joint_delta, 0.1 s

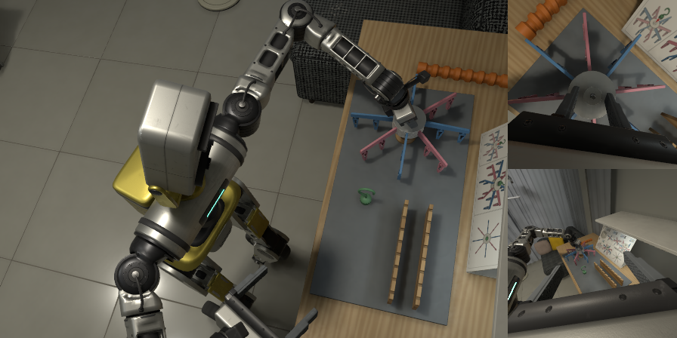R joints 71 49 -18 115 -64 74 -12, 374 -117 512, 23 93 -29, 97 -21 10, 110. L joints 77 97 -89 110 -112 67 63, 371 526 129, 27 26 -93, 69 -73 0, 48. Torso joints 464. Base. Camera 543 -226 1443, -33 28 -90, 85 50 -16

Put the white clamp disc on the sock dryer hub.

L513505526514516538497500 B500500500
